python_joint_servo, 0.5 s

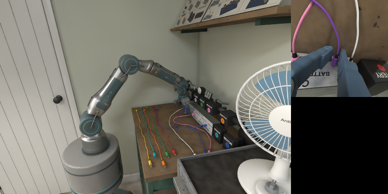R joints -10 35 88 18 42 -2, 686 169 35, 24 26 -94, -3 97 26, 17. Torso joints 59. Base. Camera 268 -860 568, 11 93 -35, 99 -14 -7
arm.servo_j([-0.175, 0.607, 1.528, 0.319, 0.733, -0.030])
arm.gripper.move(0.017)
torso.move(0.059)
base.move(0.000, 0.000, 0.000)

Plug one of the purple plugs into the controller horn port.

arm.servo_j([-0.174, 0.604, 1.537, 0.324, 0.720, -0.037])
arm.gripper.move(0.000)
